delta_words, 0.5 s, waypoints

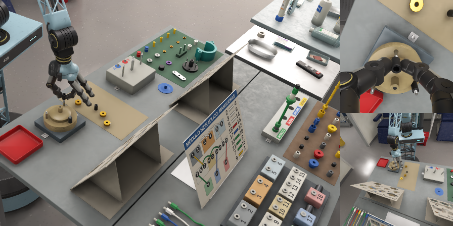R -248 1113 1256, 1 100 0, 100 -1 -7, 10, tips 0 -18 175, 30 108 170, 0 15 177, -30 110 169. Base. Camera 1239, 12 67 74, 98 -18 0

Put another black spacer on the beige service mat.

R right 28 down 48 away 93 ccw 10 close 10t500516493i500493504m500475489r500491505 B500500500
